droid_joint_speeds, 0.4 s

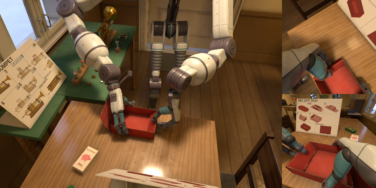R joints 41 61 -58 101 30 -29 81, 651 -293 776, 11 48 -87, 97 -25 -1, 119, tips 22 -42 132, 30 145 143, 6 143 147. L joints 50 5 -48 79 30 -89 122, 689 -161 792, -5 -70 -71, -29 -68 68, 17, tips 22 -40 153, 30 -77 155, 6 -77 155. Torso joints 536. Camera 1324 -274 1591, -72 4 -69, 4 100 1

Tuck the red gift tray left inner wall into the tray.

[0.00, 0.00, 0.00, 0.00, 0.00, 0.00, 0.00, 0.00, 0.000, 0.006, 0.004, 0.000, -0.006, 0.005, 0.000, -0.006, 0.002, 0.07, -0.09, -0.32, 0.01, -0.52, -0.20, 0.32, 0.90, 0.000, 0.002, 0.000, 0.000, 0.000, 0.000, -0.003, -0.001, 0.000, 0.000]
